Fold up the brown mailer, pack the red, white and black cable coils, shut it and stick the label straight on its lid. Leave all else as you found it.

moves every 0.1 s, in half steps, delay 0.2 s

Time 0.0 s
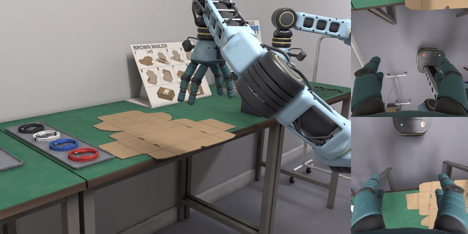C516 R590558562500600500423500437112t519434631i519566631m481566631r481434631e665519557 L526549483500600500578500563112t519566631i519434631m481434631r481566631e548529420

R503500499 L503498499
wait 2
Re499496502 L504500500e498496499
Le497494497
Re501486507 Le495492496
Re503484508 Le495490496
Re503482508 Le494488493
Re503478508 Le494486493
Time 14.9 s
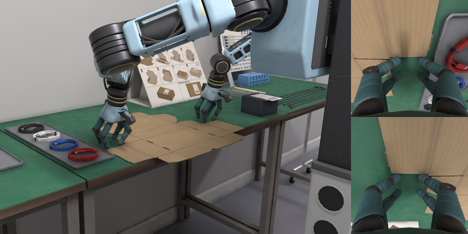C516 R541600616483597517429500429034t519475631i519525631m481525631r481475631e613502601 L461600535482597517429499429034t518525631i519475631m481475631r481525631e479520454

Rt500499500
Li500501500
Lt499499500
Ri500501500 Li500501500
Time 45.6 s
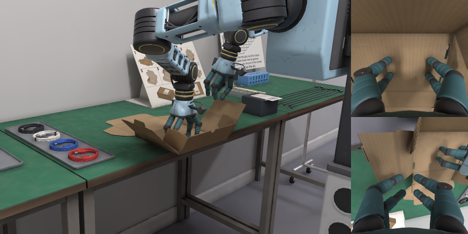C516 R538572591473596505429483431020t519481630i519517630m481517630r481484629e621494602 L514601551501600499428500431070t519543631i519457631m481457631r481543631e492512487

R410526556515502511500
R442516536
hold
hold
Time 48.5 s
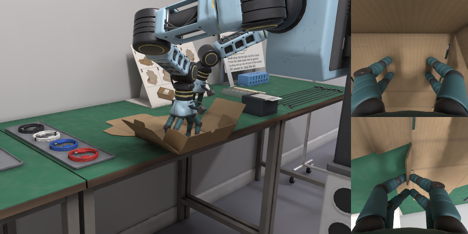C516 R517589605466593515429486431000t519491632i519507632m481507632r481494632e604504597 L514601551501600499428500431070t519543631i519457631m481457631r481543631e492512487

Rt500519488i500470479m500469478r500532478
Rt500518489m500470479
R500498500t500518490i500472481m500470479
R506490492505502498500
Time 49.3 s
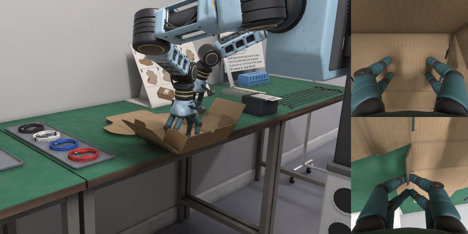C516 R518587603467593518429488431000t518493630i519505630m481505631r481495631e605502598 L514601551501600499428500431070t519543631i519457631m481457631r481543631e492512486

R527484455530502517500
R524490458525502513500
R523496460523502512500
R528502453520502508500
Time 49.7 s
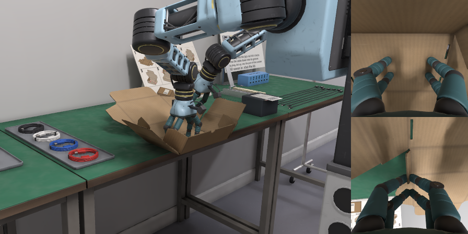C516 R522583597459584535429494430000t518493630i519505630m481505631r481495631e608500599 L514601551501600499427500431070t519543631i519457631m481457631r481543631e492512486

R534512449518500508500
R539522449
R539532453
R535538463
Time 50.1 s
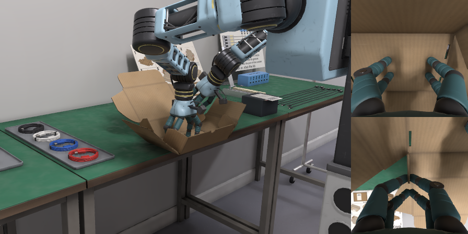C516 R526583591455577545428499430000t518493630i519505630m481505631r481495631e608503599 L514601551501600499427500431070t519543631i519457631m481457631r481543631e492512487

R528540470e495518496
R521538481e493516495 Lr500492501
R514534486 L499516497497498497500
hold
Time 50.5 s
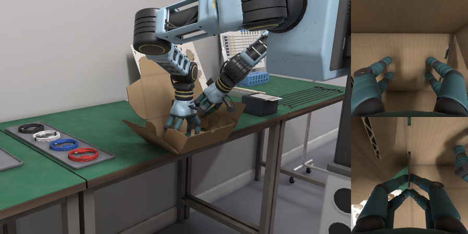C516 R532587585454576546428499430000t518493630i519505630m481505631r481495631e608506598 L514601551501600499427500431070t519543631i519457631m481457631r481543631e492513487

R503520497499500497500
R500518500
Lm500506500
hold
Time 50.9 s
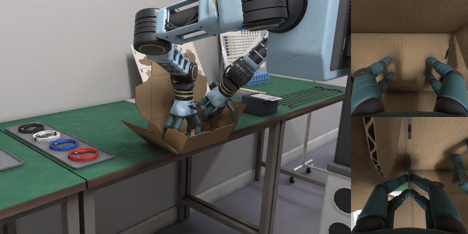C516 R533588583454575547428499431000t518493630i519506630m481505631r481496631e608507598 L514601551501600499427500431070t519543631i519457631m481457631r481543631e492513487

hold
L491474490500498500500t500488500i500512500m500513500r500486500
L481434479502498501500r500488500
L468396467504500502500t500488500i500512500m500512500r500489500
L455386453t500488500i500512500m500512500r500487500
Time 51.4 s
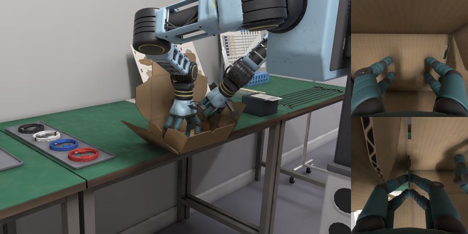C516 R533588583454575547428499431000t518493630i519506630m481505631r481496631e608507598 L513598550500600499428500431055t519534631i519464631m481466631r481534632e490511485

L440404436t500490500i500512500m500510500e451438419
L430436423t500497499i500506499m500506499r500494499
L439484427t500496500i500504500m500504500r500496500
L455526440t500497500i500504499m500505499r500495499
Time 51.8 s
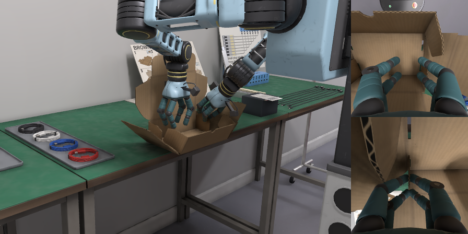C516 R533588583454575547428499431000t518493630i519506630m481505631r481496631e608507598 L504582541499600501428500431031t519523631i519476631m481477631r481523631e482501473

L474554463t500491498i500512497m500513496r500486496
L488562482t500495500i500504500m500505500r500495500
L507546505t500496501i500503501m500503501r500497501
L518526518t500498501i500501502m500501502r500500502
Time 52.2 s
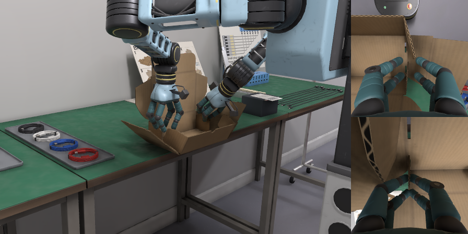C516 R533588583454575547428499431000t518493630i519506630m481505631r481496631e608507598 L499588534500600500428500431018t519517630i519483629m481485629r481514629e480503466

L516512524t500497501i500503501m500498501
L508504523t500497499i500504499m500504499r500495499
Lt500491497i500512495m500513495r500487495
L499500508t499500500i500501500m500501500r500501500
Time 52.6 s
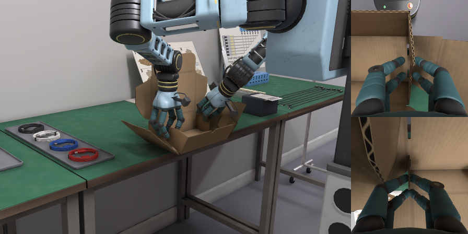C516 R533588583454575547428499431000t518493630i519506630m481505631r481496631e608507598 L501591537500600500428500431014t519514631i519485631m481485631r481514631e481505470

Li500499501m500498501r500503501
Lt500498501i500500502r500504501
hold
Li500504500
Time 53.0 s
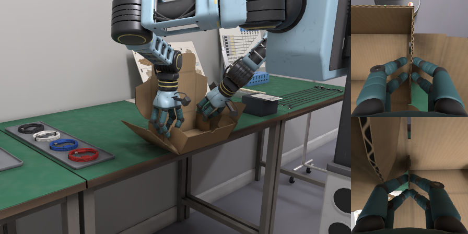C516 R533588583454575547428499431000t518493630i519506630m481505631r481496631e608507598 L501591537500600500428500431010t518513631i519487631m481487631r481512631e482505470

Lt500495500i500504500r500501500
Li500504500
Lt500501500i500504500
Lt500496498i500507497m500507498r500493498
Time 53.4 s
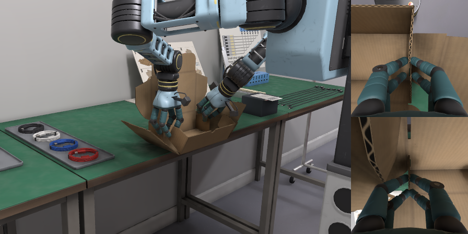C516 R533588583454575547428499431000t518493630i519506630m481505631r481496631e608507598 L501591538500600500428500431001t519507631i519491631m481486631r481513631e482505470

Lt500490494i500515492m500516493r500484493
L500504500501500503500t500485492i500520488m500522489r500478489
L502514505506500507500m500516492r500483492
L505526509511500511500r500485492
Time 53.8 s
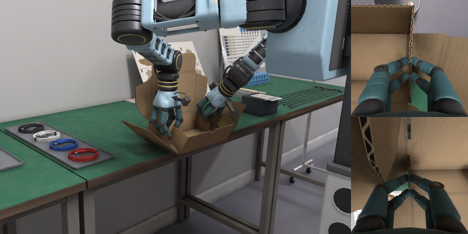C516 R533588583454575547428499431000t518493630i519506630m481505631r481496631e608507598 L501591537499600500428500431000t519507630i519493630m481493629r481507629e482505470

L505538513516500513500m500514493r500486493
L504550512517500516500t500488494e507516509
L502560512517500516500m500515492r500485492
L502560510515500515500
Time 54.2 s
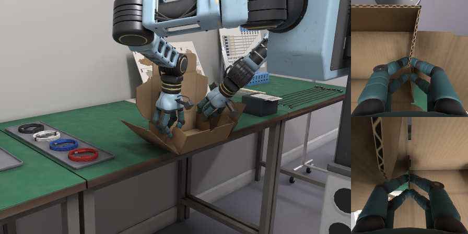C516 R533589583454575547428499431000t518493630i519506630m481505631r481496631e608507598 L502594540492599508428500431000t518506629i519493630m481493628r481506628e482507471

L505548504511500511500
L504536500
hold
hold
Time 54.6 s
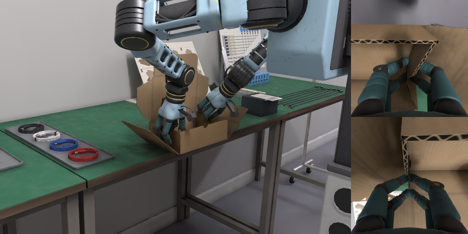C516 R533589583454575547428499431000t518493630i519506630m481506631r481496631e608507598 L502598542485598516428500431000t517506629i519493630m481492628r481506627e483508472

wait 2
Rt500509496i500485492m500483492r500516492
Rt500499500i500499500m500501500r500501500
Rt500498500i500502500m500502500r500498500
Rt500496500i500504500m500505500r500495501
Rt500496500i500504500m500504500r500494501
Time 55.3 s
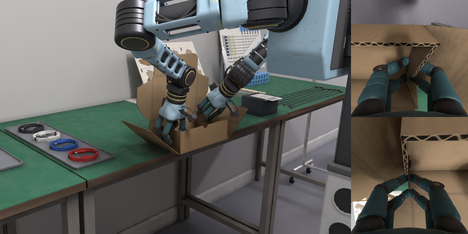C516 R533589583454575547428499431000t518491630i519507631m481507632r481496630e608507598 L502598542484597516428500431000t517506629i519493630m481493628r481506627e483508472

Rr500495501
Rt500501500i500502500m500502500r500496501
Rt500502500
R503478499492500494500t500490501i500513500m500514500r500484500
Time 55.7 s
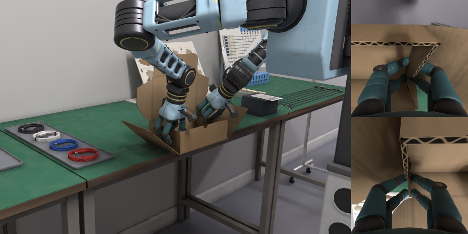C516 R533590583455576546428499430007t518488630i519511631m481511632r481490631e608507598 L502598542485597516428500431000t517506629i519493629m481493628r481506627e483508472

R510438496479500489500t500476501i500524500m500525500r500474500
R523406497464500483500i500523500r500477500
R536394502456498482500t500485500
R553398513450496484500
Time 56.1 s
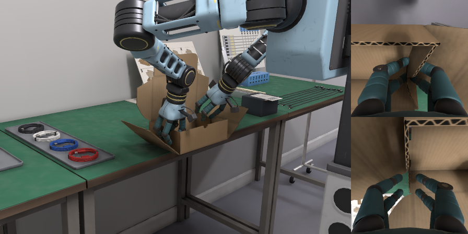C516 R534583583458582539428497431043t518470631i519529631m481529632r481470632e612502600 L502598542485597516428500431000t517506629i519493629m481493628r481506627e483508472

R568410528450494486500
R577430543449492487500
R579456555447490491500
R577482565446490495500
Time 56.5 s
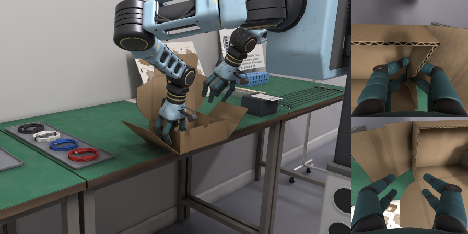C516 R545569586466593515429485431055t518464631i519536631m481536631r481464631e631492602 L502598542485597516428500431000t517506629i519493629m481493628r481506627e483508472

R577506571446488499500
R580528579447488502500
R585546587453488504500
R587564588462492504500
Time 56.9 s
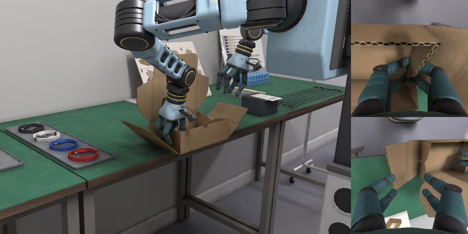C516 R558568596468594485433467434055t518464631i519536631m481536631r481464631e648493599 L502598542484597516428500431000t517506629i519493629m481493628r481507627e483508472

R584580585477494503500e516526494
R563600563488498502500e493524501
R529618529e468530508
R497608497
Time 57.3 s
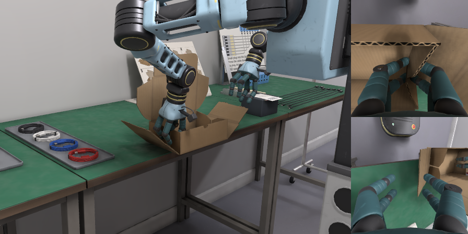C516 R571580609467589468436454438055t518464631i519536631m481536631r481464631e651498598 L502598542484597516428500431000t517506629i519493629m481493628r481507627e483508472

R476572475
R471534471
R477510477
R488502488
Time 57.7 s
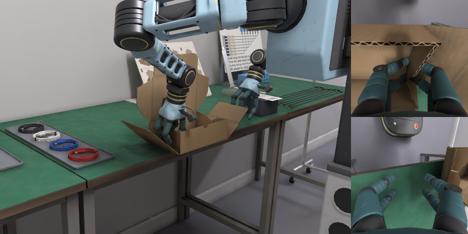C516 R570593608467589468436454439055t518464631i519536631m481536631r481464631e645502599 L502598542484597516428500431000t517506629i519493629m481493628r481507627e483508472

hold
hold
hold
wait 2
R498500499
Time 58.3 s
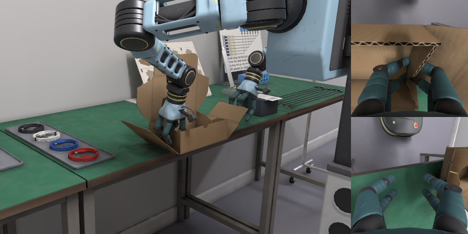C516 R568594606467589468436454438055t518464631i519536631m481536631r481464631e645502599 L502598542484597516428500431000t517506629i519493629m481493628r481507627e483508472

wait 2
R482468482
R465438464503500499500
R448418448503500497500
R439416438504500495500e484466506
R429426431e466468510
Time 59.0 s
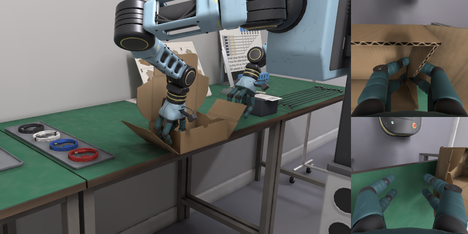C516 R564586602467589469436455438055t518464631i519536631m481536631r481464631e645499600 L502598542484597516428500431000t517506629i519493629m481493628r481507627e483508472

R423440425502500496500e449468513
R420458421502498496500e434478512
R420472421504498495500 L502524496
R428492429504500495500 L500518496500500500500
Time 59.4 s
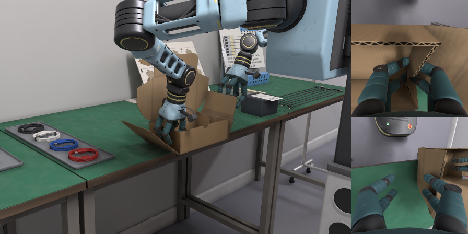C516 R553576591469591471435458437055t518464631i519536631m481536631r481464631e638494601 L502598542484597516428500431000t517506629i519493629m481493628r481507627e483508472

R437508439508500492500 L500508496502500501500
R454524455512500488500 L500500496503500503500
R469534470518500482500i500499500m500499500r500501500 L502494496503500503500
R485536483525500476500t500505499i500493499m500493499r500507499 L502494496503500503500
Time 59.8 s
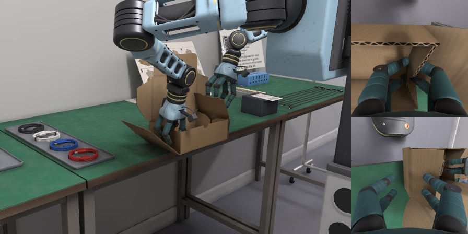C516 R542576581474593474433463435054t518464631i519534631m481534631r481464631e626493602 L502598542484597517428500431000t517507629i519493629m481493628r481507628e482508471

R500534496529500473500t500510499i500486498m500486498r500515498e420484489 L502494496
R510534506529500473500t500515497i500479495m500479495r500521495
R515536511525500476500t500516497i500477494m500477494r500523494
R513536510518500482500t500497501i500508502m500509502r500494501
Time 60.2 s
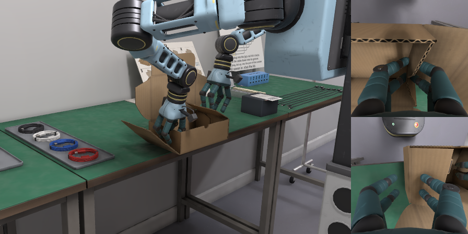C516 R541581580487598487429482432034t518473630i519523629m481522629r481476630e614491601 L501597541482597518428500431000t518507630i519493630m481493628r481507628e482507471

R508530506508500490500t500490503i500520506m500520505r500486504
R493514491497500501500t500489502i500527506m500528506
R478510476489500511500i500529505m500529505
R462524460485500515500i500531504m500531504
